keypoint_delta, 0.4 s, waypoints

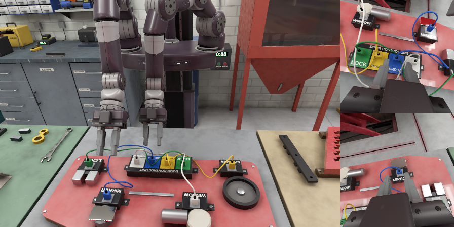R -210 433 500, -6 70 -71, -100 1 10, 32. L -87 499 616, -6 71 -71, -100 1 8, 38. Base. Camera 618, -2 52 85, 100 5 0

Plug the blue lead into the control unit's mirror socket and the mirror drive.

R500500500 L500518501500500499500500499
